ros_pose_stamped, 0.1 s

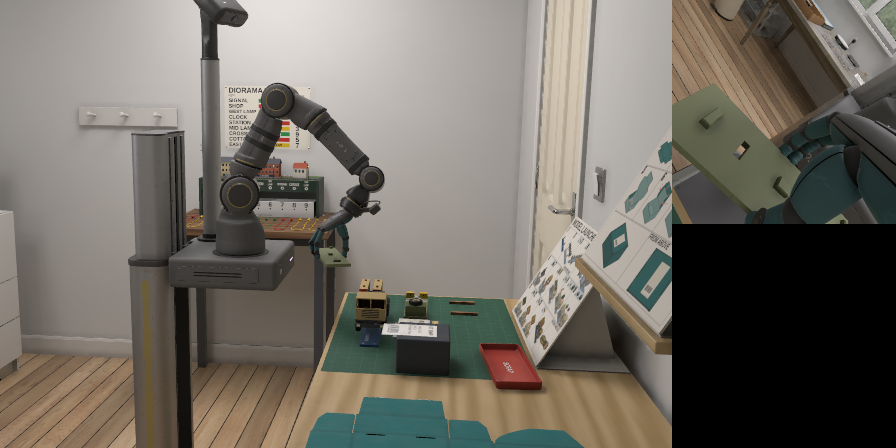R 311 -77 167, 0 0 -100, -95 -31 0, 55, tips 12 5 104, 17 73 105, 4 73 105. Base. Camera 529 -1930 566, -11 98 -17, 99 11 1
pose: {position: {x: 0.3111, y: -0.0767, z: 0.1667}, orientation: {x: 0.808, y: -0.589, z: -0.002, w: 0.001}}
gripper: {position: 0.0552}
thumb: {thumb_x: 0.0122, thumb_y: 0.0054, thumb_z: 0.1045}
index: {index_x: 0.0172, index_y: 0.0728, index_z: 0.1051}
middle: {middle_x: 0.0043, middle_y: 0.0735, middle_z: 0.1051}
base: {forward: 0.0000, left: 0.0000, turn_left: 0.000}

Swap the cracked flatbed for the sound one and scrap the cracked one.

pose: {position: {x: 0.3594, y: -0.0915, z: 0.1555}, orientation: {x: 0.765, y: -0.644, z: -0.002, w: 0.001}}
gripper: {position: 0.0403}
thumb: {thumb_x: 0.0135, thumb_y: 0.0205, thumb_z: 0.1037}
index: {index_x: 0.0175, index_y: 0.0630, index_z: 0.1054}
middle: {middle_x: 0.0045, middle_y: 0.0687, middle_z: 0.1045}
base: {forward: -0.0001, left: 0.0001, turn_left: 0.000}
